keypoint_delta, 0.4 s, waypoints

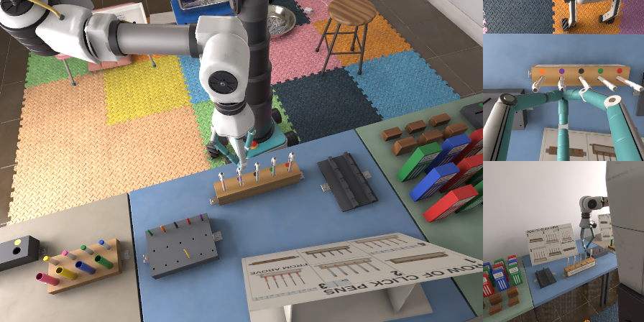R -31 622 395, 3 100 1, 97 -3 -23, 0, tips 0 -7 200, 5 3 200, -6 3 200. Camera 1556, -4 84 54, 100 4 0

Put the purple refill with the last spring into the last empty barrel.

R500524501495499500504499498t500499500i501500500m499500500
